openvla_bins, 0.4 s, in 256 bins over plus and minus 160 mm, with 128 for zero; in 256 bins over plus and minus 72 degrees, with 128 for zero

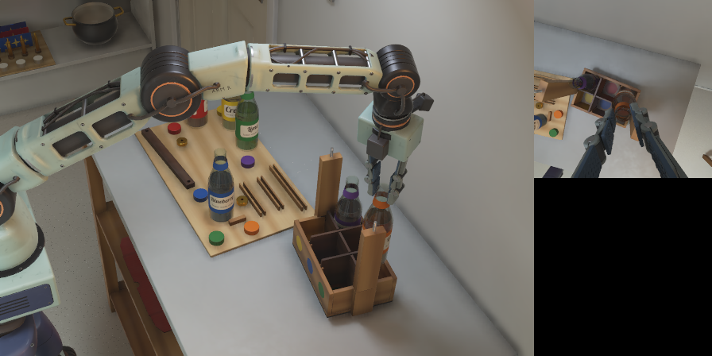R 214 19 1481, 4 66 75, 82 41 -40, 27. Base. Camera 1309, 3 -73 -68

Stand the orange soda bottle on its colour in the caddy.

130 134 131 128 127 129 1 128 128 128
